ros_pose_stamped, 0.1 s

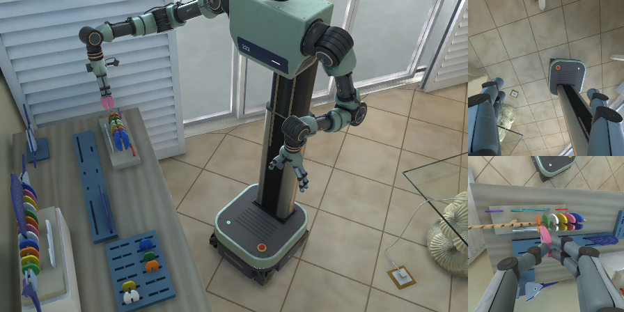R 464 -539 298, 9 20 -98, 39 89 22, 0, tips 0 -4 144, 12 13 147, -12 13 147. L 258 256 220, 0 0 -100, 0 -100 0, 126, tips 0 75 145, 12 -74 147, -12 -74 147. Base. Camera 1174 766 1375, -53 -45 -72, -66 75 3
right_pose: {position: {x: 0.4637, y: -0.5392, z: 0.2981}, orientation: {x: 0.203, y: 0.973, z: 0.106, w: 0.022}}
right_gripper: {position: 0.0000}
right_thumb: {thumb_x: 0.0000, thumb_y: -0.0036, thumb_z: 0.1438}
right_index: {index_x: 0.0115, index_y: 0.0130, index_z: 0.1474}
right_middle: {middle_x: -0.0115, middle_y: 0.0128, middle_z: 0.1473}
left_pose: {position: {x: 0.2582, y: 0.2562, z: 0.2203}, orientation: {x: -1.000, y: 0.000, z: 0.001, w: 0.002}}
left_gripper: {position: 0.1261}
left_thumb: {thumb_x: 0.0000, thumb_y: 0.0751, thumb_z: 0.1454}
left_index: {index_x: 0.0115, index_y: -0.0741, index_z: 0.1465}
left_middle: {middle_x: -0.0115, middle_y: -0.0741, middle_z: 0.1465}
base: {forward: 0.0000, left: 0.0000, turn_left: 0.000}

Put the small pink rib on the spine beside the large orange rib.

right_pose: {position: {x: 0.4644, y: -0.5375, z: 0.2986}, orientation: {x: 0.203, y: 0.973, z: 0.105, w: 0.022}}
right_thumb: {thumb_x: 0.0000, thumb_y: 0.0077, thumb_z: 0.1379}
right_index: {index_x: 0.0115, index_y: -0.0021, index_z: 0.1407}
right_middle: {middle_x: -0.0115, middle_y: -0.0013, middle_z: 0.1415}
left_pose: {position: {x: 0.2588, y: 0.2574, z: 0.2198}, orientation: {x: -1.000, y: 0.000, z: 0.001, w: 0.000}}
base: {forward: -0.0048, left: -0.0100, turn_left: -0.032}
